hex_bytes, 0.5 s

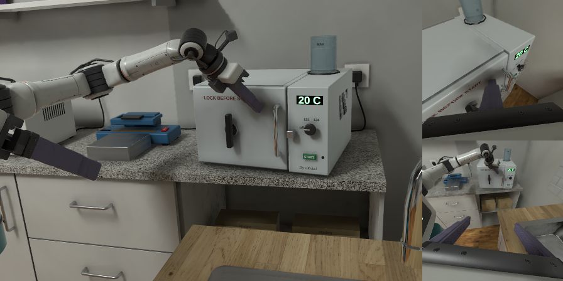R -229 173 561, 36 56 74, 86 12 -50, 128. L 110 248 1151, 61 71 36, 52 -2 -85, 0. Camera 445, -2 28 96, 100 7 0

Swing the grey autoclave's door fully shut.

7FE8007FE8008008000008018047F77F9809814F5F
